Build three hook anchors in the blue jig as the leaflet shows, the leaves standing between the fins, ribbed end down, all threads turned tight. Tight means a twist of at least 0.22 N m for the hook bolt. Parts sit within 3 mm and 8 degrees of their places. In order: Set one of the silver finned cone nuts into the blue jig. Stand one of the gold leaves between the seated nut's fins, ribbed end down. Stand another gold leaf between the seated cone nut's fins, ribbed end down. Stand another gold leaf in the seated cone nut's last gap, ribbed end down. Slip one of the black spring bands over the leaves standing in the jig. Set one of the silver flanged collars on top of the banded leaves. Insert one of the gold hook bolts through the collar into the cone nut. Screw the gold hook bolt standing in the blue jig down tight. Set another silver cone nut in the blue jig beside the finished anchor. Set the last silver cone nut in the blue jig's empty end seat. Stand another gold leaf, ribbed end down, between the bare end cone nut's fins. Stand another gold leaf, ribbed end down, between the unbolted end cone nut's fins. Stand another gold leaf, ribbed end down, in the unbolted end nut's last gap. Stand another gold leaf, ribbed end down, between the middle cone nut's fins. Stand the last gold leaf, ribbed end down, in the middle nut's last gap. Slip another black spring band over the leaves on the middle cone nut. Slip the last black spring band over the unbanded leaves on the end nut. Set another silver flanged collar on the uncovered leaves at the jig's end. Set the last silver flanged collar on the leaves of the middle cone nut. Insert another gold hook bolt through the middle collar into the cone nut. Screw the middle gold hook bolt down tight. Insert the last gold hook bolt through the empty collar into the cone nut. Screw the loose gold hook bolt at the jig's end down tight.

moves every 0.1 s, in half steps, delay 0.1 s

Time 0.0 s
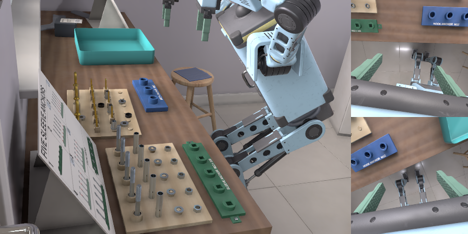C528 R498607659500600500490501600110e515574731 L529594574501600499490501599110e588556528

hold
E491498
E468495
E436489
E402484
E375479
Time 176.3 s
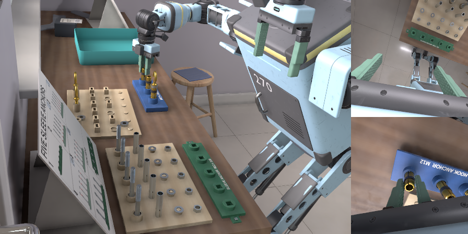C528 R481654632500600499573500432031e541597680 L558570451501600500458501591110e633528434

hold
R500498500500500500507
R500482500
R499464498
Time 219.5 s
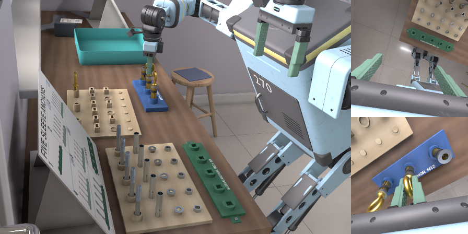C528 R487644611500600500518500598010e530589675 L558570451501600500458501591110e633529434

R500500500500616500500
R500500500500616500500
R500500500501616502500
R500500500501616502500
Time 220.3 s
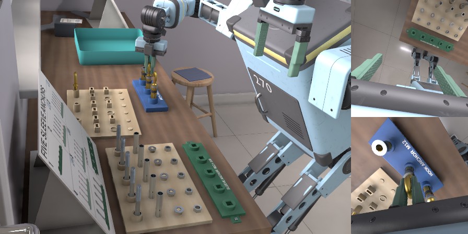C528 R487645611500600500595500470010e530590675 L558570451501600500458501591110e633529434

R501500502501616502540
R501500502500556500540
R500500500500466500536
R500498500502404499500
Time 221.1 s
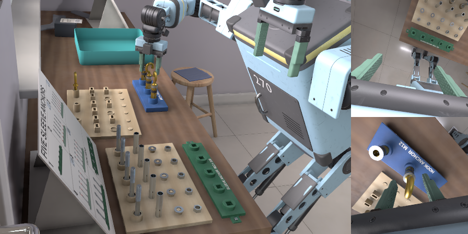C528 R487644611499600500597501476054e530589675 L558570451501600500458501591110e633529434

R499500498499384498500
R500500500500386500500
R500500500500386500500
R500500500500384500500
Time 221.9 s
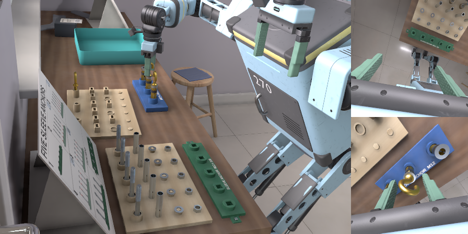C528 R487644611500600499510501599054e530589675 L558570451501600500458501591110e633529434

R500500500500470500460
R500500500500558500460
R500500500500606500463
R500502500500616500500
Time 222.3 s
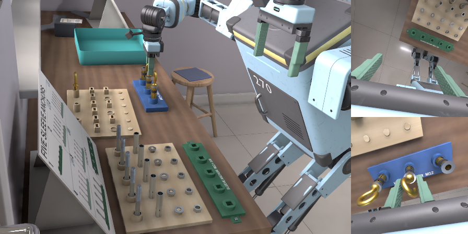C528 R487644611500600499488501599024e530589675 L558570451501600500458501591110e633529434

R500502500501616502500
R500502500501616502500
R498502501500616500500
R498502501500616500500
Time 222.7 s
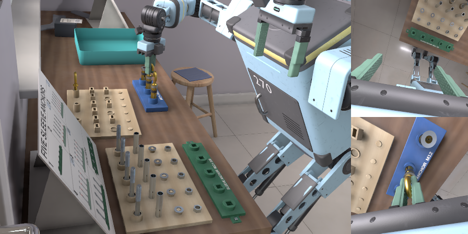C528 R487645611499600500567501575010e530589675 L558570451501600500458501591110e633529434

R500502500501616502500
R501502502501616502500
R501502502501616502500
R501502502500616500500
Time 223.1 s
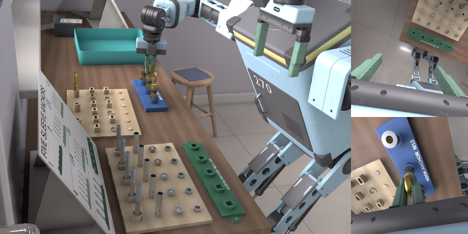C528 R487645611499600500600501498010e530589675 L558570451501600500458501591110e633529434

R501502502500616500500
R501502502500616500500
R501500502502586499540
R500500500502502499540
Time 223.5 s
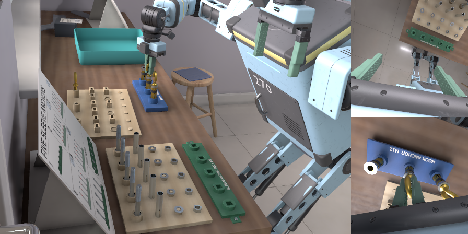C528 R487645611499600499564500423010e530589675 L558570451501600500458501591110e633529434

R500500500502424499540
R500500500500390500528
R500500500500384500500
R500498500500384500500
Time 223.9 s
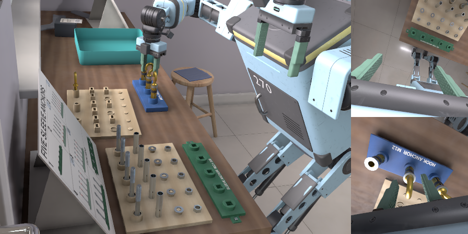C528 R487645611499600500586500449054e530589675 L558570451501600500458501591110e633529434

R500498500500384500500e499506503
R500500500500384500500
R499500498500384500500
R500502500501386497500
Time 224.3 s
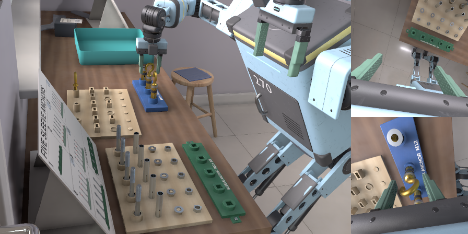C528 R487644611499600499595501531054e530589675 L558570451501600500458501591110e633529434

R500500500502386499500
R500500500500384500500
R500500500500384500500
R500500500500384500500
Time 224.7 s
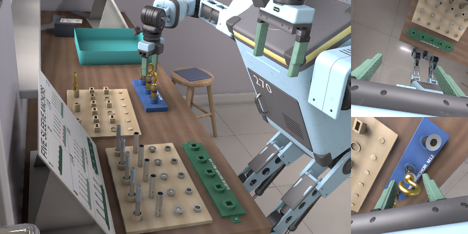C528 R487645611500600499539501592054e530590675 L558570451501600500458501591110e633529434

R500500500502384499500
R500500500502410499500
R500500500499456498500
hold
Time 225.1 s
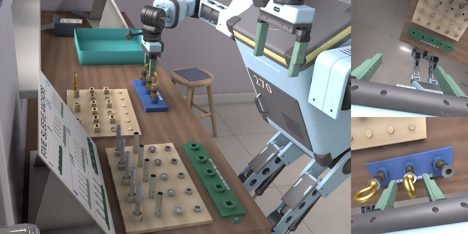C528 R487645611500600500462500593054e530590675 L558570451501600500458501591110e633529434

hold
R501502502501540502460
R500502500501582502460
R500500500500598500460
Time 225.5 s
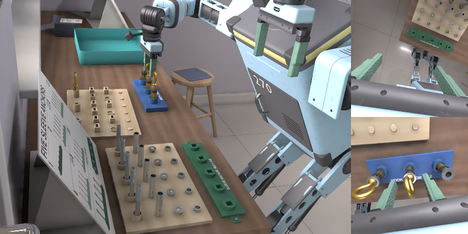C528 R487645611500600499468501595054e530590675 L558570451501600500458501591110e633529434

R500500500500600500461
R500500500500600500500
R500500500500596500500
R500500500500586500500
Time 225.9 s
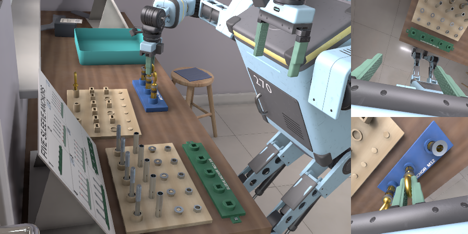C528 R487645611500600500539500592010e530590675 L558570451501600500458501591110e633529434

R500500500500574500500
R500500500501568502500
R500500500501566502500
R500500500500566500500
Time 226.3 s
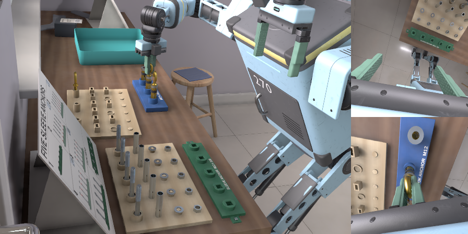C528 R487645611500600500583500556010e530590675 L558570451501600500458501591110e633529434

R500500500500564500500
R500500500500548500500
R500500500500486500500
hold
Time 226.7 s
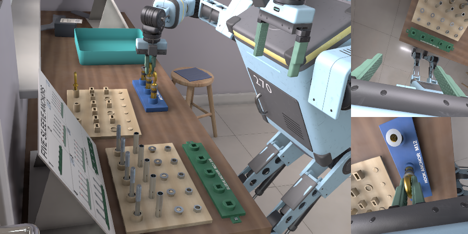C528 R487645611500600500599500517010e530590675 L558570451501600500458501591110e633529434

hold
hold
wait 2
R500500500500502500500
hold
